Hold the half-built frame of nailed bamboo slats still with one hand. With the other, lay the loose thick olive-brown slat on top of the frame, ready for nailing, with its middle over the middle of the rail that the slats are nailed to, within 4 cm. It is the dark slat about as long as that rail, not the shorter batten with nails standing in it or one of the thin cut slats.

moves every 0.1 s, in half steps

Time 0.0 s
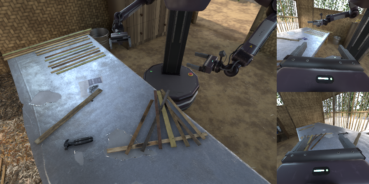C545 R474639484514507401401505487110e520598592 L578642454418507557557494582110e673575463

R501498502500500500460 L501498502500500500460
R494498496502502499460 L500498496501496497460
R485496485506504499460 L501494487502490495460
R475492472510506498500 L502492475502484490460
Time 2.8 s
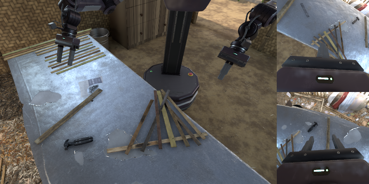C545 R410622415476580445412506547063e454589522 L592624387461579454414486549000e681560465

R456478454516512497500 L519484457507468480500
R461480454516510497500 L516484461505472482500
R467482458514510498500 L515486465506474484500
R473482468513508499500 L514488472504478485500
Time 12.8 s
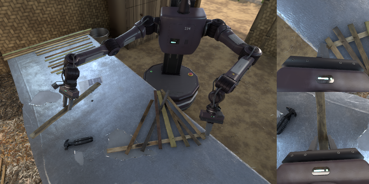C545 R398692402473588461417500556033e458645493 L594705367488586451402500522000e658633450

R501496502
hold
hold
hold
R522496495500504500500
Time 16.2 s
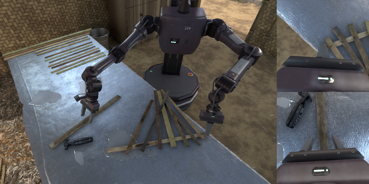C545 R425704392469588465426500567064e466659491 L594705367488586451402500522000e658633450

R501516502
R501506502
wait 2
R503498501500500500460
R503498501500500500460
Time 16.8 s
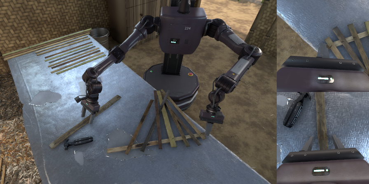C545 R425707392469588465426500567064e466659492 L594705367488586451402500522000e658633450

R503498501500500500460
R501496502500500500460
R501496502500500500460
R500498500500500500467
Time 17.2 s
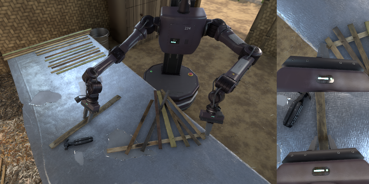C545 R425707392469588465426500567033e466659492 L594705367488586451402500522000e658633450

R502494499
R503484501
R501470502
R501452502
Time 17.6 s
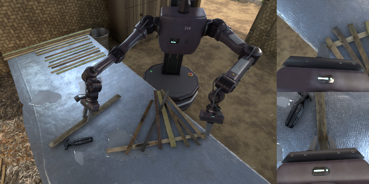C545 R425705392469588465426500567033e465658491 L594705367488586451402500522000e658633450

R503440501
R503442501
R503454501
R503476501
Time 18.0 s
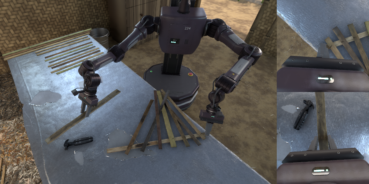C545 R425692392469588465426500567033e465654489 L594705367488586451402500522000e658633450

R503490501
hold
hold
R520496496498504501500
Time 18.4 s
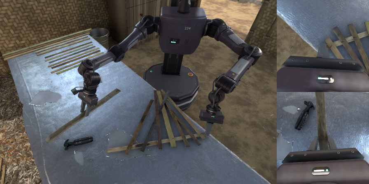C545 R426692392468588465426500567033e465654488 L594705367488586451402500522000e658633450

R542494486497506499500e521518489
R563492479495510498500e531520480
R578490473495512498500e534516477
R589490468495512498500e540514472
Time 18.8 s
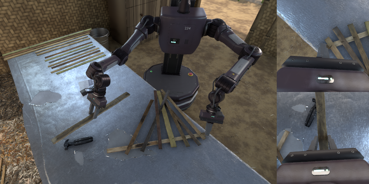C545 R440690386467587464432504573033e471658485 L594705367488586451402500522000e658633450

R596490465494514496500e545510468
R597490462493514494500e547510469
R597492462491514495500
R595494463492516497500
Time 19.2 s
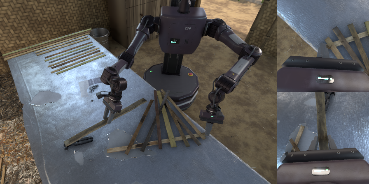C545 R459689379466587463440510579033e481661478 L594705367488586451402499522000e658633450

R595496463492516497500
R597496462491516495500
R598500464491516495500
R596500465491518495500
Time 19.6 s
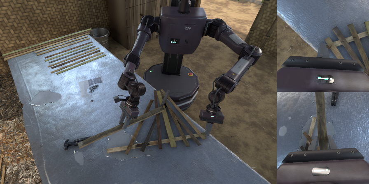C545 R483689369464586463453517586033e491660473 L594705367488586451403499522000e658633450

R594504466491518495500
R594506466489520496500
R595510468489522494500
R595514472488526492500
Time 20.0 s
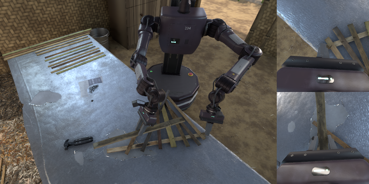C545 R504691361461584463469526592033e502656467 L594705367488586451403499522000e658633450

R590520476486526493500
R575524483489520494500
R558528493494512496500
R543528499
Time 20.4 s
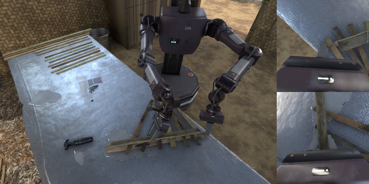C545 R518697358459583463483532593033e514652463 L594705367488586451403499522000e658633450

R529528503
R517522504
R508514503
R502506504
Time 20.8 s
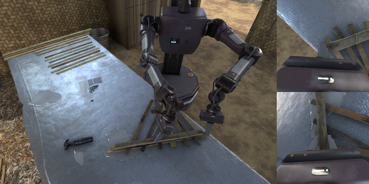C545 R523701358459583463483533593033e517651463 L594705367488586451403499522000e658633450

R502504504
R502504504500500500500
hold
R499498503
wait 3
R499500503500500500520 L503506501
hold
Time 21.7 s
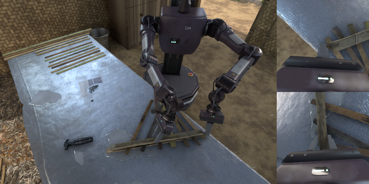C545 R523701358459583463483533593033e517651463 L594705367488586451403499522000e658633450

hold
hold
hold
hold
hold
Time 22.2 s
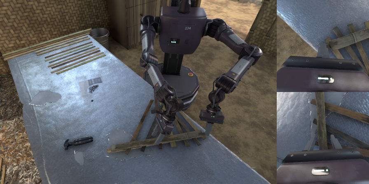C545 R523702358459583463483533593053e517651463 L594705367488586451403499522000e658633450

R499488503
R500478504
R501458508500498500500 L501492502
R500442515501494502500 L502474504500500500540
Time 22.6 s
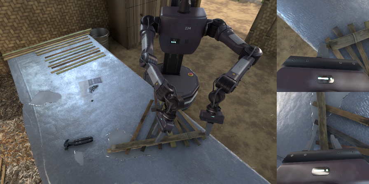C545 R523697358459583463482532593053e516652463 L595705367488586451403499522000e658633450

R499434522502484504500 L503442512498500501540
R500436526504472505500 L505420522500500500540
R501438532505466507500 L507414532500500500540
R501442537506466508500 L507420543500500500538
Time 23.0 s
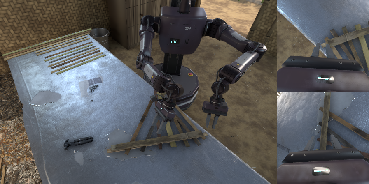C545 R524683364463583457463529588053e511657466 L596690371488586451403499523029e662627452

R498452536505472507500 L510434544
R500464530504478505500 L508450540
R500480520502488504500 L505472526
R499492507501496502500
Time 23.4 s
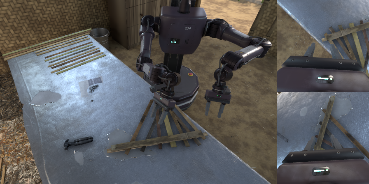C545 R523675369467582454448526582053e511662468 L598679379488586451403499522053e667623454

hold
hold
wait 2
R499500503 L498498501
L496496502
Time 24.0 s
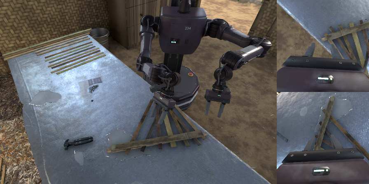C545 R523675370467582454448525582053e511662468 L598679379488586451403499522053e667623454

hold
hold
hold
hold
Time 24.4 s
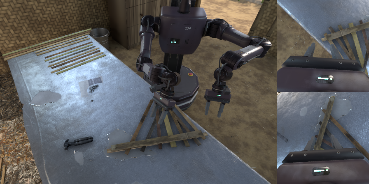C545 R523675370467582454448525582053e511662468 L597678379488586451403499522053e666623454

hold
hold
hold
hold
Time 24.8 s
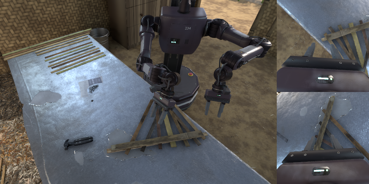C545 R523675370467582454448525582053e511662468 L597678379488586451403499522053e666623454

done
